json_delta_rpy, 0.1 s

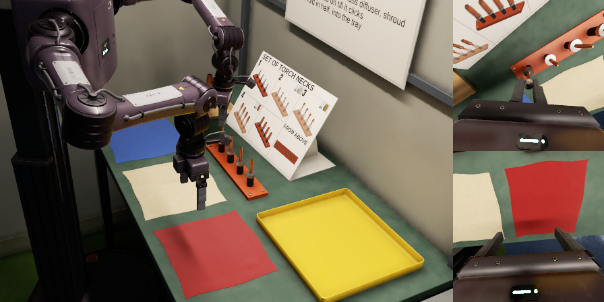R 400 -244 161, 0 0 -100, 49 -87 0, 110. L 440 183 131, 0 0 -100, -10 -100 0, 17. Base. Camera 550 -1287 970, -5 84 -54, 100 8 3

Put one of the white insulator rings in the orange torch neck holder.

{"left": {"position": {"x": 0.0, "y": -0.4, "z": -2.3}, "grip": 0.13}}
